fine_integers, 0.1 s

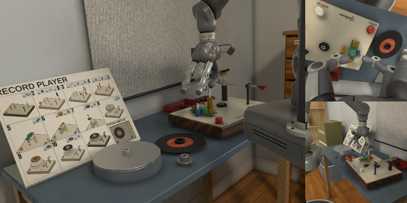R 472 96 159, -2 4 -100, -57 82 4, 30, tips 0 -28 157, 30 124 157, 0 25 160, -30 124 157. Base. Camera -485 604 390, 93 -28 -24, -31 -95 -9
47245,9632,15894,9301,-29937,-621,2984,0,-2770,15748,3034,12446,15699,0,2544,15987,-3034,12444,15706,0,0,0

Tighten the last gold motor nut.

46261,9203,14285,10592,-29486,-615,3005,0,-2835,15770,3034,12370,15752,0,2617,15971,-3034,12451,15699,-6,0,0
